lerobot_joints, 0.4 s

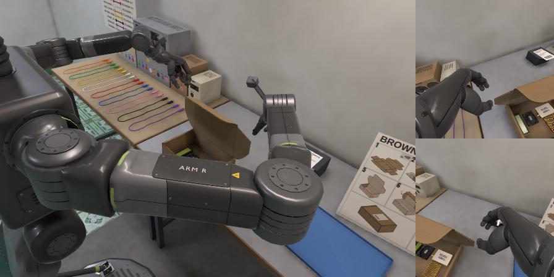R joints 89 54 -93 93 80 -42 53, 579 -195 1052, 0 45 -89, 100 0 0, 31, tips 15 24 124, 24 70 125, 6 70 125, -10 40 66, -21 39 59. L joints 68 50 -62 94 69 -57 49, 578 194 1052, 0 -46 -89, -100 0 0, 31, tips 15 -24 124, 24 -70 125, 6 -70 126, -10 -40 66, -22 -39 60. Torso joints 365. Base. Camera -44 -578 1555, 56 55 -61, 73 -68 6
{"right_j1.pos": 89.2, "right_j2.pos": 54.1, "right_j3.pos": -93.1, "right_j4.pos": 93.2, "right_j5.pos": 80.3, "right_j6.pos": -41.6, "right_j7.pos": 52.7, "right_grip.pos": 32, "right_thumb_x.pos": 15.4, "right_thumb_y.pos": 24.0, "right_thumb_z.pos": 123.9, "right_index_x.pos": 23.8, "right_index_y.pos": 69.8, "right_index_z.pos": 125.1, "right_middle_x.pos": 5.8, "right_middle_y.pos": 70.0, "right_middle_z.pos": 125.0, "right_ring_x.pos": -10.1, "right_ring_y.pos": 40.3, "right_ring_z.pos": 65.8, "right_little_x.pos": -21.1, "right_little_y.pos": 39.3, "right_little_z.pos": 59.2, "left_j1.pos": 67.8, "left_j2.pos": 50.1, "left_j3.pos": -61.9, "left_j4.pos": 93.8, "left_j5.pos": 69.5, "left_j6.pos": -56.7, "left_j7.pos": 49.2, "left_grip.pos": 33, "left_thumb_x.pos": 14.8, "left_thumb_y.pos": -23.8, "left_thumb_z.pos": 124.3, "left_index_x.pos": 23.5, "left_index_y.pos": -69.9, "left_index_z.pos": 125.2, "left_middle_x.pos": 6.0, "left_middle_y.pos": -70.4, "left_middle_z.pos": 125.6, "left_ring_x.pos": -10.2, "left_ring_y.pos": -40.1, "left_ring_z.pos": 66.2, "left_little_x.pos": -21.7, "left_little_y.pos": -39.2, "left_little_z.pos": 59.6, "t1.pos": 364.7, "forward.pos": 0.0, "left.pos": 0.0, "turn_left.pos": 0.0}

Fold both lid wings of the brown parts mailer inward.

{"right_j1.pos": 88.5, "right_j2.pos": 53.7, "right_j3.pos": -93.5, "right_j4.pos": 93.3, "right_j5.pos": 79.0, "right_j6.pos": -40.7, "right_j7.pos": 53.8, "right_grip.pos": 32, "right_thumb_x.pos": 15.4, "right_thumb_y.pos": 24.0, "right_thumb_z.pos": 123.9, "right_index_x.pos": 23.4, "right_index_y.pos": 70.5, "right_index_z.pos": 125.3, "right_middle_x.pos": 5.8, "right_middle_y.pos": 70.1, "right_middle_z.pos": 124.9, "right_ring_x.pos": -10.2, "right_ring_y.pos": 40.4, "right_ring_z.pos": 65.1, "right_little_x.pos": -21.5, "right_little_y.pos": 39.3, "right_little_z.pos": 58.5, "left_j1.pos": 67.8, "left_j2.pos": 49.9, "left_j3.pos": -63.5, "left_j4.pos": 93.8, "left_j5.pos": 68.9, "left_j6.pos": -55.3, "left_j7.pos": 49.9, "left_grip.pos": 33, "left_thumb_x.pos": 14.8, "left_thumb_y.pos": -23.6, "left_thumb_z.pos": 124.2, "left_index_x.pos": 23.6, "left_index_y.pos": -69.3, "left_index_z.pos": 125.2, "left_middle_x.pos": 6.0, "left_middle_y.pos": -70.3, "left_middle_z.pos": 125.5, "left_ring_x.pos": -9.8, "left_ring_y.pos": -40.2, "left_ring_z.pos": 66.0, "left_little_x.pos": -21.3, "left_little_y.pos": -39.5, "left_little_z.pos": 59.5, "t1.pos": 364.6, "forward.pos": 0.1, "left.pos": 0.0, "turn_left.pos": 0.0}
